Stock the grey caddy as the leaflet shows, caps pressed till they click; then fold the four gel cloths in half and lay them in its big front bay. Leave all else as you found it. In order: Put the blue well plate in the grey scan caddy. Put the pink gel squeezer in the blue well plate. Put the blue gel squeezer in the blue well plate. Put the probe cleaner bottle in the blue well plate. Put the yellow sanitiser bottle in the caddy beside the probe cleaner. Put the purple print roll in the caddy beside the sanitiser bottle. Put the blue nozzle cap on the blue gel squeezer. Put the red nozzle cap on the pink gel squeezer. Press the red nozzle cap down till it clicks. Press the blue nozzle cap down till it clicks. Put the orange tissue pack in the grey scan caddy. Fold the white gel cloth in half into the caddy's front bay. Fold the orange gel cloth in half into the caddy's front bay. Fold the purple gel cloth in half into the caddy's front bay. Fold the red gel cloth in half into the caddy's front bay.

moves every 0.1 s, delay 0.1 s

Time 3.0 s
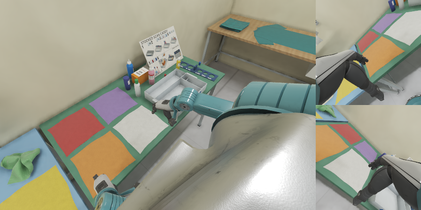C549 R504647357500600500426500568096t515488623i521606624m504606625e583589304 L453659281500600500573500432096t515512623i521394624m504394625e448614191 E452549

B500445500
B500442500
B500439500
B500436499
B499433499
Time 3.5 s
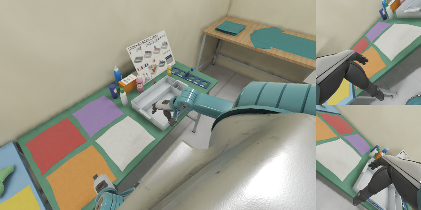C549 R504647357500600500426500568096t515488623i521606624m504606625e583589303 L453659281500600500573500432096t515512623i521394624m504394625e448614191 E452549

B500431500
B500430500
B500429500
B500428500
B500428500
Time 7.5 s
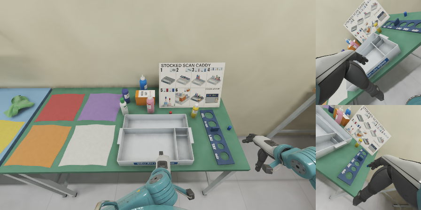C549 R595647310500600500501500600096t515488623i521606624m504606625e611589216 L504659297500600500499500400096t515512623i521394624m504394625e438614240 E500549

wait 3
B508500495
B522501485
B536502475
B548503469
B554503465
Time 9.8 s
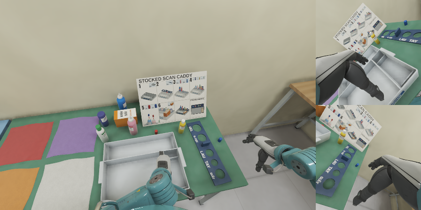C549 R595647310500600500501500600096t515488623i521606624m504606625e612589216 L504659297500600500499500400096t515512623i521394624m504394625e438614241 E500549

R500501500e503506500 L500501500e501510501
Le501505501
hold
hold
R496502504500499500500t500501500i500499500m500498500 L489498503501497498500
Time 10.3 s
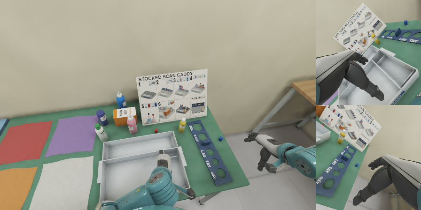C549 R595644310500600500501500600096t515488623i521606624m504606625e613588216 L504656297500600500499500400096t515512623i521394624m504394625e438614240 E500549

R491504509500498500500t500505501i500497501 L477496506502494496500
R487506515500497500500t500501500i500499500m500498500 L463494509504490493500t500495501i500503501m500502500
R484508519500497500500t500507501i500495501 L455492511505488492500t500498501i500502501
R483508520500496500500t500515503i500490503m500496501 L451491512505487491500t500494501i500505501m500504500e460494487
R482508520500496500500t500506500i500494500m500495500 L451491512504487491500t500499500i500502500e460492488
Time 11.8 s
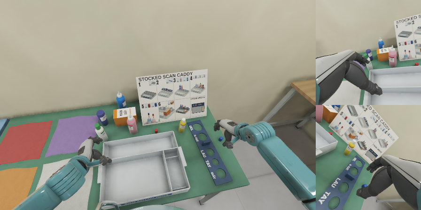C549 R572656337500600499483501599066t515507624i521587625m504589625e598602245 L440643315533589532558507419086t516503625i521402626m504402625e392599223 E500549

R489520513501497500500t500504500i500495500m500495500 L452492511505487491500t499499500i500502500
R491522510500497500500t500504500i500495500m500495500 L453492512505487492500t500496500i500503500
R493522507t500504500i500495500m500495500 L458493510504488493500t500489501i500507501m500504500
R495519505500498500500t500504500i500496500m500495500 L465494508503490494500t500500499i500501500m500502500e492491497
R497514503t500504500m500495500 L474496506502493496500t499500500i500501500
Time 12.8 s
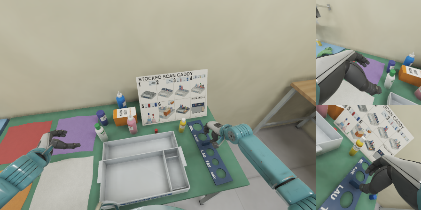C549 R565671344500600500476500597038t515521624i521572625m504576625e589604254 L407637324537577552581500442079t515500625i521406626m504406625e383589217 E500549

hold
Ri500501500
hold
R500499500e503505499 Le497503501
Re505509498 Le495505501
Re505512498 L500499500e494507501
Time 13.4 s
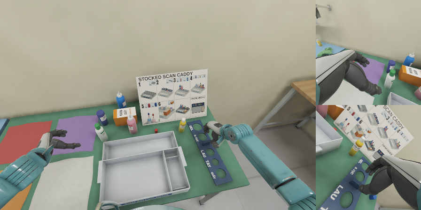C549 R565670344500600500476500597044t515517624i521576625m504576625e590604254 L407636324537577552581500442080t515501625i521406626m504406625e383589217 E500549

Re506513498 Le493507501
Re506515499 Le492508502
Re507517499 Le492509502
Re507518499 Le491510503
Re507518500 Le491510503
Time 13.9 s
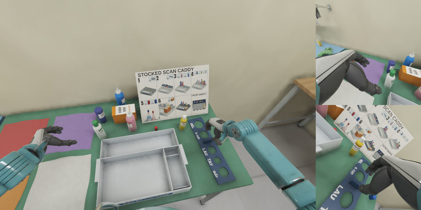C549 R565661343500600500476500597044t515517624i521576625m504576625e593603252 L407627323537577552581500442080t515501625i521406626m504406625e379585217 E500549

Re507518501 Le492510503
Re507518501 Le492510503
Re507518502 Le492510504
Re506517502 Le493509504
Re505515502 Le494508503
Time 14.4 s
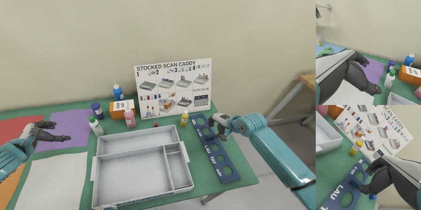C549 R565650341500600500476500597044t515517624i521576625m504576625e596601250 L407616321537577552581500442080t515501625i521406626m504406625e375579217 E500549

Re505513502 L500501500e495508503
Re504511502 Le496507502
R500501501e503509502 Le497506502
R500501501e502507501
Re502505500 L500501500
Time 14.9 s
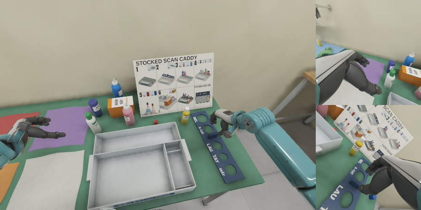C549 R565642340500600500476500597044t515517624i521576625m504576625e598600250 L407608319537577552581500442080t515501625i521406626m504406625e372574217 E500549

hold
hold
hold
hold
R500507499t500501500i500499500m500499500
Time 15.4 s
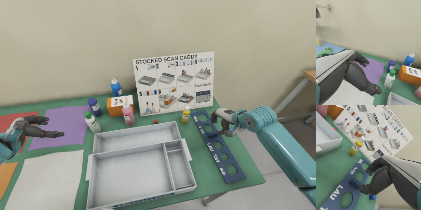C549 R565640339500600500476500597044t515517624i521576625m504576625e599600250 L407607319537577552581500442080t515501625i521406626m504406625e372574217 E500549

R500514498t500507499i500496499m500497499
R500520498500499501500t500502500i500498500m500498500
R500522498t500504500i500498500m500498500
R499524499t501513498i500492499m500495499
R499523499t500503500i500496500m500496500
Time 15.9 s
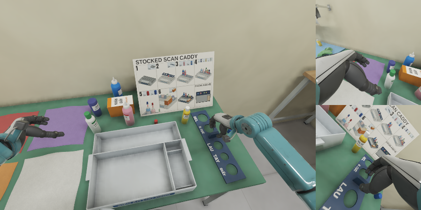C549 R565649339499600500475500597036t515522624i521573625m504574625e598601248 L407607319537577552581500442080t515501625i521406626m504406625e372574217 E500549

R500519499t500504500i500497500m500497500
R501513500t500509498i500493499m500495499
R500507500t500499500i500500501m499500500
Rt499495501m500500501
Rt499492502i500504501
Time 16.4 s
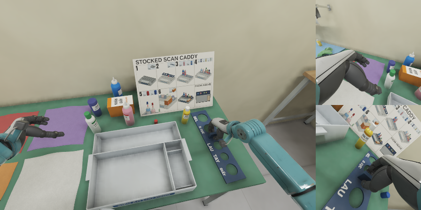C549 R565656338500600500475500597022t516530623i521566625m504569625e596602247 L407607319537577552581500442080t515501625i521406626m504406625e372574217 E500549

Rt500496501
hold
Rt500506500i500494500m500494500
hold
Rt500506500i500494500m500494500
Rt500505500i500494500m500494500
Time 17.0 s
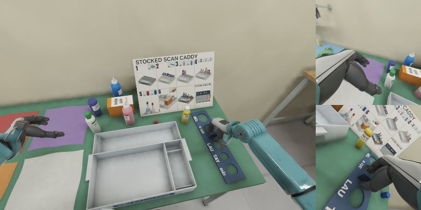C549 R565656338500600500475500597021t515529625i521565626m504565626e595603247 L407607319537577552581500442080t515501625i521406626m504406625e372574217 E500549

Rt500505500i500494500m500494500
Rt500505500i500494500m500494500
Rt500500499i500493500m500494500
Rt500502499i500498499m500499499
Rt501515495i499491496m500496497
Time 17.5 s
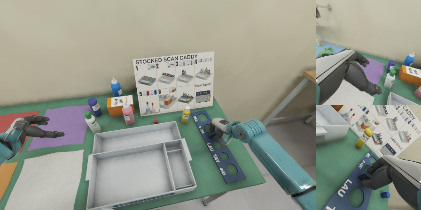C549 R565656338499600500475500597009t515533625i521557626m504557626e596603247 L407607319537577552581500442080t515501625i521406626m504406625e372574217 E500549

Rt503528490i499485493m500493496
Rt504535484i499479490m500489495
hold
Rm501489494
Ri501478490
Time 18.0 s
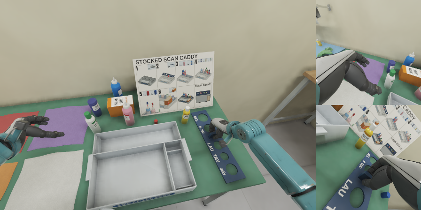C549 R565656338500600500475500597006t514535624i519556625m503556625e595603247 L407607319537577552581500442080t515501625i521406626m504406625e372574217 E500549

hold
hold
R500492500
R500483500
R501473499
R501467498
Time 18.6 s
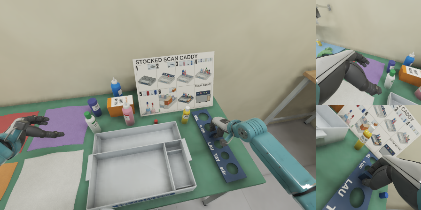C549 R565653338499600500475500597006t515535624i519556625m504556625e596602247 L407607319537577552581500442080t515501625i521406626m504406625e372574217 E500549

R500464498
R500465499500500500500
R501465499
R500466499
R500469499
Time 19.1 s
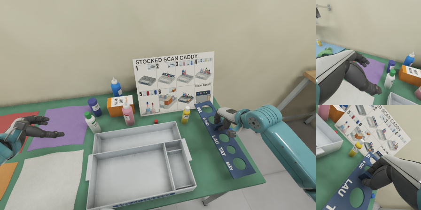C549 R565635337500600500475500597006t515535624i519556626m504556625e601598249 L407607319537577552581500442080t515501625i521406626m504406625e372574217 E500549

R500474499
R500481499
R500487499
hold
R500497500
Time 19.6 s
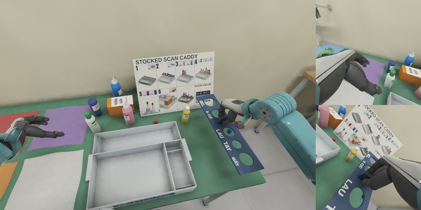C549 R565623337500600500475500597006t515535624i519556626m504556625e604595252 L407607319537577552581500442080t515501625i521406626m504406625e372574217 E500549

hold
hold
hold
R494500499500497500500
R487499498500493500500
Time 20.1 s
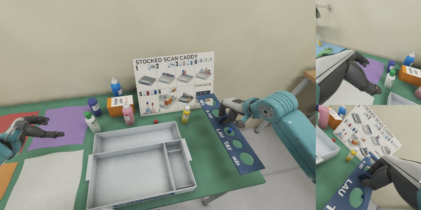C549 R565622337500600500475500597006t515535624i519556626m504556625e604595252 L407607319537577552581500442080t515501625i521406626m504406625e372574217 E500549

R480499497500489500500
R476499496500487500500
R474499495500486500500
R474498495500485500500
R474498494500485500500
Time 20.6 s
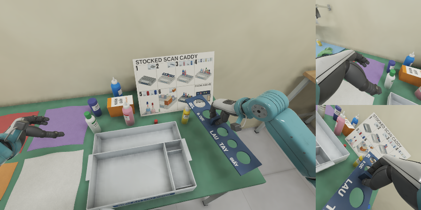C549 R555622335500600500457500590005t515535624i519556626m504556625e602595255 L407607319537577552581500442080t515501625i521406626m504406625e372574217 E500549

R474498495500485500500t503532485i500478489m500489495
R474499495500485500500
R474499495499485500500
R474499495499485501500
R474498496500486501500
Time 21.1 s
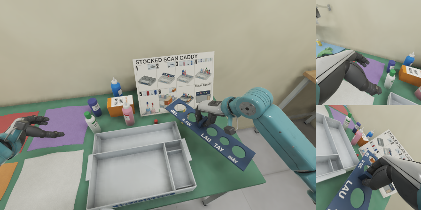C549 R541621333500600500434500575006t514535624i522555625m503557625e598596261 L407607319537577552581500442080t515501625i521406626m504406625e372574217 E500549

R474498495500486500500
R474498494500485500500
R475498495500485500500
R474499496500485500500
R473499495500486500500
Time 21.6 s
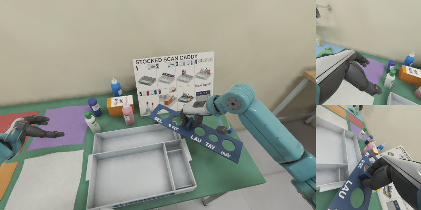C549 R527621330500600500416500555006t514535624i522555625m503557625e593595268 L407607319537577552581500442080t515501625i521406626m504406625e372574217 E500549

R473498495500486500500
R473499496500485500500
R471499497500485500500
R469500498500486500500
R466501498500486500500
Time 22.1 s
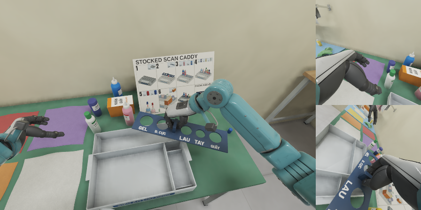C549 R513620328500600500405500530006t514535624i522555625m503557626e584595276 L407607319537577552581500442080t515501625i521406626m504406625e372574217 E500549

R463502499500485500500
R461502501500486500500
R460503502500486500500t505532485i498479490
R460504502500486500500
R460504502500487500500
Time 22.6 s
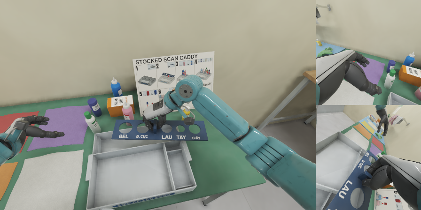C549 R493622328500600500400500504006t514535624i521555625m503557625e568592285 L407607319537577552581500442080t515501625i521406626m504406625e372574217 E500549

R461506502500487501500
R464513502500488501500
R469521502500491500500e470487507
R481525502501495500500e482490505
R492525502501498500500e493495503
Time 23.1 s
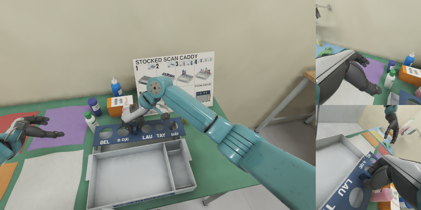C549 R473628329500600499402500482006t515535624i519556625m503556625e549586291 L407607319537577552581500442080t515501625i521406626m504406625e372574217 E500549

R498521501e498498501
R499514501e499499501
R499507500e500499500
hold
hold
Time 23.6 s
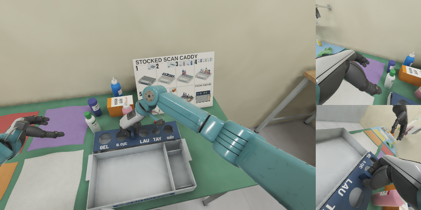C549 R471638330500600500402500480005t515535624i519556625m503556625e547584291 L407607319537577552581500442080t515501625i521406626m504406625e372574217 E500549

hold
R500500500
R500501500499499499500
R499501500499499498500e497494504
R499501500e499493505
R500502500500500499500t503532485i500478489e500495504
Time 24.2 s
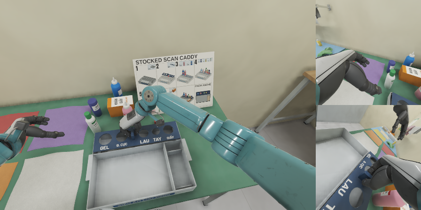C549 R471638330501600499402501479005t515535624i519556625m503556625e546583292 L407607319537577552581500442080t515501625i521406626m504406625e372574217 E500549

R500503500e500496503
R500504500e499498503
R500504500e500498502
R500504500e499498502
R500505500e499497502
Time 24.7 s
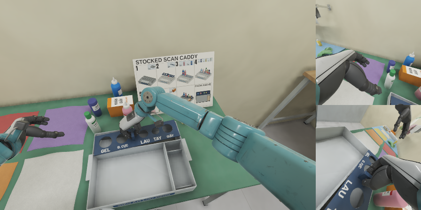C549 R471640330502600499402502479006t515535624i522555625m503556625e546581293 L407607319537577552581500442080t515501625i521406626m504406625e372574217 E500549

R500500500
hold
R500500500
hold
hold
hold
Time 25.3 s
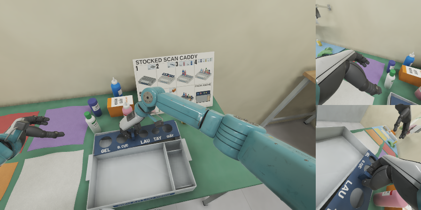C549 R471640330502600499402502479006t514535624i522555625m503556625e546580294 L407607319537577552581500442080t515501625i521406626m504406625e372574217 E500549

R500498500
R500497500
R500497500500501500500
R500499500500502500500e503497502
R500500500500503500500e505496503
R500499501500504500500e506497503
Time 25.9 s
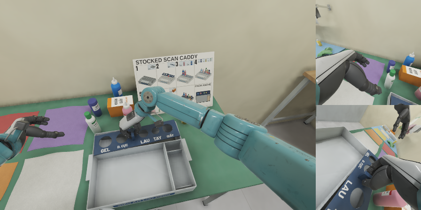C549 R471640330502600499402502480006t514535624i522555625m503556625e547580294 L407607319537577552581500442080t515501625i521406626m504406625e372574217 E500549

R500499500500503500500e505498503
R500500500500502500500e504497502
hold
R500499500
hold
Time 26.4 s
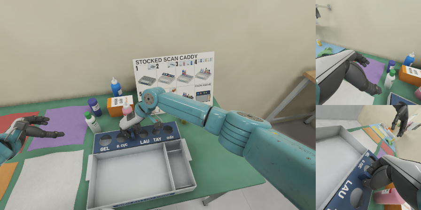C549 R471639330502600499401501485006t514535624i522555625m503556625e549578296 L407607319537577552581500442080t515501625i521406626m504406625e372574217 E500549

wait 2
R500500500501501499500
R500500500502501499500
R500500500
Rt505533485m501488494
R500502500
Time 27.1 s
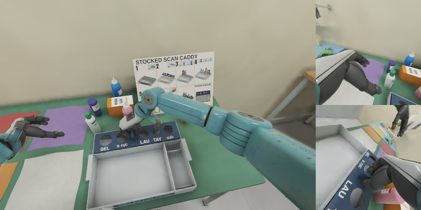C549 R471639330502600501401502486006t514535624i522555625m503556625e550578296 L407607319537577552581500442080t515501625i521406626m504406625e372574217 E500549

R500503500
R500504500
R500504500
R500504500
R500503500
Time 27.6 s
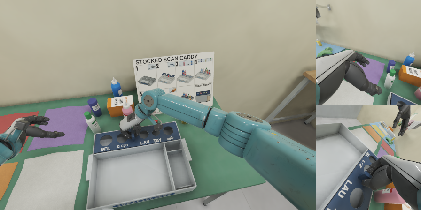C549 R471641330502600501401502486006t515535624i522555625m503556625e549579295 L407607319537577552581500442080t515501625i521406626m504406625e372574217 E500549

R500503500
R500504500
R500504500
R500504500
R500503500
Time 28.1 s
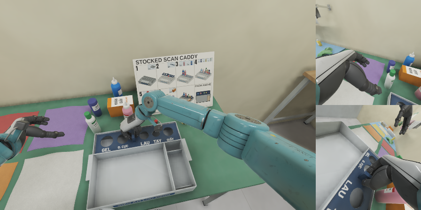C549 R471643330502600500401502486006t515535624i522555625m503556625e548580295 L407607319537577552581500442080t515501625i521406626m504406625e372574217 E500549

R500503500
R500503500e501497502
R500504500e500496502
R500504500500501500500e500496502
R500500500500500500500
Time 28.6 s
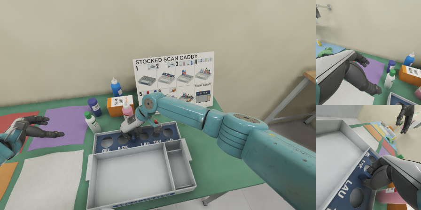C549 R471645330502600501401502486006t515535624i522555625m503556625e548579295 L407607319537577552581500442080t515501625i521406626m504406625e372574217 E500549

hold
hold
hold
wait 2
Rt504529487i498481490m502489494
Rt502514496i499491497m501495498e501504498
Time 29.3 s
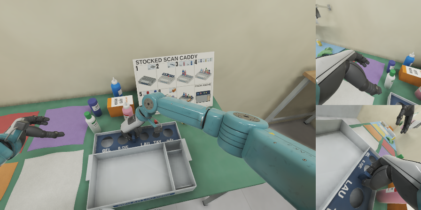C549 R471645330502600501401502486006t515535624i522555625m503556625e548579295 L407607319537577552581500442080t515501625i521406626m504406625e372574217 E500549

Rt500499500i501500500m499500500
R500500500i501501500m499501500
Rt500499500i501502500m500502500
Rt500499500i501502500m500502500
Rt500497500i501503500m500504500
Rt501492500i500509500m500509500
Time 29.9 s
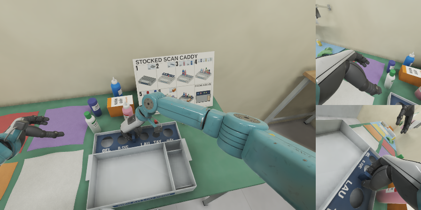C549 R471645330502600501401502486011t514532625i522558625m503558626e548579295 L407607319537577552581500442080t515501625i521406626m504406625e372574217 E500549

Rt501490500i499513500m501512500
Rt501493500i499510500
hold
hold
hold
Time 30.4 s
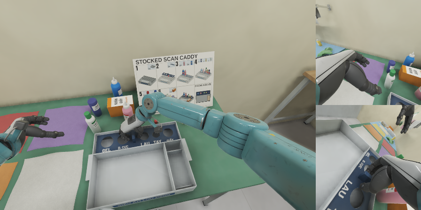C549 R471645330502600501401502486034t515522625i521571625m504571626e548579295 L407607319537577552581500442080t515501625i521406626m504406625e372574217 E500549

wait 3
R500489500i500501500m500501500
R501476500500501500500t500499500i500502500
R505464501500503500500t500498500m500502500
R510460502500505500500
R518464503500510501500t500498500i500502500m500502500
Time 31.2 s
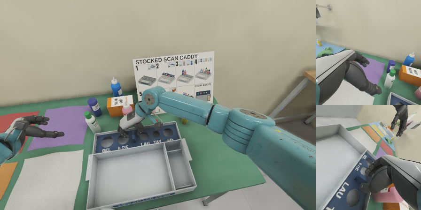C549 R472636330502600501401502488036t515521625i521573625m504572626e553576297 L407607319537577552581500442080t515501625i521406626m504406625e372574217 E500549

R525472505500514501500
R529480506500516501500t500498500i500503500m501502500e538491501
R530486506500516501500i500501500
R530489505499516500500t500497500i500502500m500502500
R529489505499517500500t500498500
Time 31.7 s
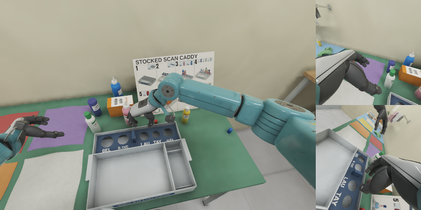C549 R484622333501600501401501512041t515519625i521575625m504575626e571571298 L407607319537577552581500442080t515501625i521406626m504406625e372574217 E500549

R529489506500517501500t500498500i500502500m500502500
R529489506500516501500
R529490507500516500500t500498500i500502500m500502500
R528491509500516500500
R526493510500516500500t500498500i500502500m500502500
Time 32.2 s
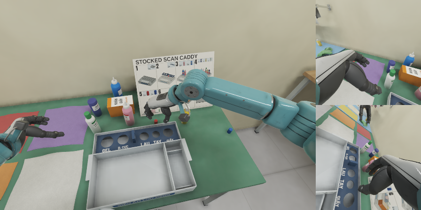C549 R500616336500600501409500541046t515516625i522578625m504578626e586570294 L407607319537577552581500442080t515501625i521406626m504406625e372574217 E500549

R525494511500516500500t500498500
R525495513500516500500
R525497514500516500500t500498500i500502500m500501500
R523497515500516500500
R522498516500516500500m500502500
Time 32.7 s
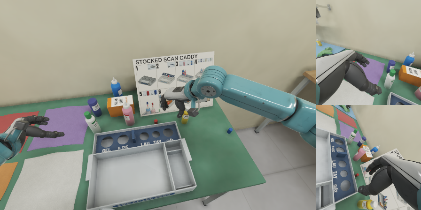C549 R514613342500600501425500566051t515514625i522580625m504580626e595569290 L407607319537577552581500442080t515501625i521406626m504406625e372574217 E500549

R523498517500517500500
R523498516500516500500t500499500
R523498516500516500500e506495498
R522498516500516500500i500501500
R519498515500514500500
